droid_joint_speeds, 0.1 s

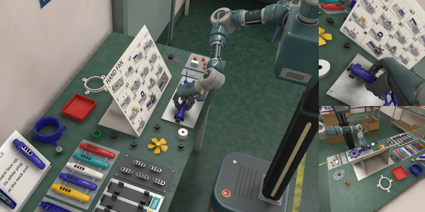R joints 64 12 -105 106 23 -88 106, 425 103 785, 0 0 -100, 100 -1 0, 24, tips 16 26 124, 24 65 125, 7 66 125, -10 43 56, -22 42 51. Torso joints 706. Base. Camera 194 1232 1963, 20 -67 -72, -94 -34 5

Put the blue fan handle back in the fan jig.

[-0.01, 0.00, 0.00, -0.01, -0.01, 0.01, 0.00, 0.90, 0.000, 0.000, 0.000, 0.000, 0.000, 0.000, 0.000, 0.000, 0.000, 0.000, 0.000, 0.000, 0.000, 0.000, 0.000, 0.000, 0.000, 0.000, 0.00]
